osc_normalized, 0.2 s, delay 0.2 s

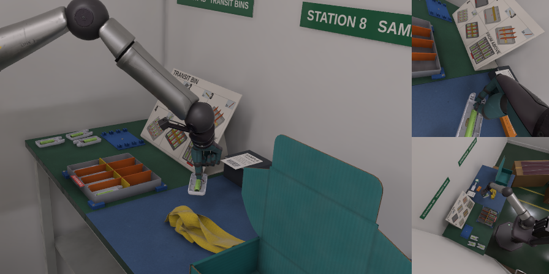R 634 -238 88, -4 -3 -100, 76 65 -5, 0, tips 15 38 124, 17 51 125, 6 44 64, -10 42 57, -22 41 52. Base. Camera -36 -1140 651, 56 74 -37, 81 -59 5

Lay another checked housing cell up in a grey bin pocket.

[-0.058, 0.111, 0.002, 0.001, -0.012, -0.183, 0.99, 0.000, 0.000, 0.000, 0.000, 0.000, 0.000, 0.000, 0.000, 0.000, 0.000, 0.000, 0.000, 0.000, 0.000, 0.000, 0.000, 0.000, 0.000]
